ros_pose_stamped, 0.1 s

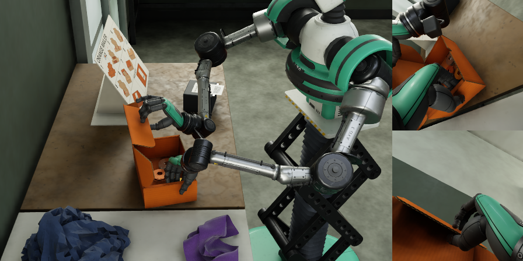R 601 -31 225, 100 -4 -8, 8 -1 100, 9, tips 15 15 124, 20 38 109, 5 41 107, -8 34 97, -28 78 110. L 519 115 56, 26 -4 -97, 16 99 0, 4, tips 15 -35 124, 20 -55 125, 3 -54 125, -13 -53 122, -28 -53 109. Base. Camera 853 1193 1011, -27 -78 -56, -95 33 1
right_pose: {position: {x: 0.6010, y: -0.0312, z: 0.2247}, orientation: {x: 0.532, y: 0.508, z: 0.469, w: 0.489}}
right_gripper: {position: 0.0092}
right_thumb: {thumb_x: 0.0148, thumb_y: 0.0148, thumb_z: 0.1243}
right_index: {index_x: 0.0201, index_y: 0.0376, index_z: 0.1095}
right_middle: {middle_x: 0.0051, middle_y: 0.0406, middle_z: 0.1068}
right_ring: {ring_x: -0.0083, ring_y: 0.0338, ring_z: 0.0973}
right_little: {little_x: -0.0282, little_y: 0.0783, little_z: 0.1095}
left_pose: {position: {x: 0.5191, y: 0.1148, z: 0.0558}, orientation: {x: 0.082, y: 0.988, z: -0.010, w: 0.130}}
left_gripper: {position: 0.0041}
left_thumb: {thumb_x: 0.0148, thumb_y: -0.0353, thumb_z: 0.1241}
left_index: {index_x: 0.0202, index_y: -0.0545, index_z: 0.1248}
left_middle: {middle_x: 0.0035, middle_y: -0.0543, middle_z: 0.1246}
left_ring: {ring_x: -0.0129, ring_y: -0.0528, ring_z: 0.1219}
left_little: {little_x: -0.0282, little_y: -0.0530, little_z: 0.1086}
base: {forward: 0.0000, left: 0.0000, turn_left: 0.000}

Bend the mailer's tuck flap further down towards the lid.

right_pose: {position: {x: 0.6023, y: -0.0314, z: 0.2232}, orientation: {x: 0.532, y: 0.508, z: 0.468, w: 0.489}}
right_gripper: {position: 0.0082}
right_thumb: {thumb_x: 0.0150, thumb_y: 0.0148, thumb_z: 0.1246}
right_index: {index_x: 0.0202, index_y: 0.0355, index_z: 0.1080}
right_middle: {middle_x: 0.0051, middle_y: 0.0404, middle_z: 0.1067}
right_ring: {ring_x: -0.0067, ring_y: 0.0313, ring_z: 0.0933}
right_little: {little_x: -0.0281, little_y: 0.0782, little_z: 0.1095}
left_pose: {position: {x: 0.5198, y: 0.1148, z: 0.0553}, orientation: {x: 0.080, y: 0.988, z: -0.010, w: 0.130}}
left_gripper: {position: 0.0000}
left_thumb: {thumb_x: 0.0169, thumb_y: -0.0612, thumb_z: 0.1133}
left_index: {index_x: 0.0200, index_y: -0.0415, index_z: 0.1198}
left_middle: {middle_x: 0.0039, middle_y: -0.0498, middle_z: 0.1224}
left_ring: {ring_x: -0.0117, ring_y: -0.0467, ring_z: 0.1191}
left_little: {little_x: -0.0283, little_y: -0.0521, little_z: 0.1090}
